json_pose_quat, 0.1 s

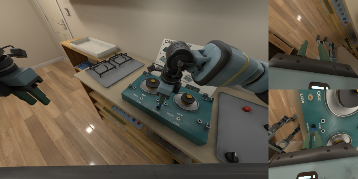R 430 -133 139, -1 1 -100, 87 -50 -1, 12. L 367 329 220, 0 0 -100, -2 -100 0, 38. Base. Head -1 46. Camera 176 -1 472, 69 -1 -72, -1 -100 0
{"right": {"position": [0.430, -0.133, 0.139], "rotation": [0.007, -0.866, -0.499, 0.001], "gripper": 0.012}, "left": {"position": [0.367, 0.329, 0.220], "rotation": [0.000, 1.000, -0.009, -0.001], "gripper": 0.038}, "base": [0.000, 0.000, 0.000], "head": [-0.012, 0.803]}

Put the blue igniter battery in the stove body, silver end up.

{"right": {"position": [0.433, -0.130, 0.128], "rotation": [0.003, -0.867, -0.499, 0.004], "gripper": 0.000}}
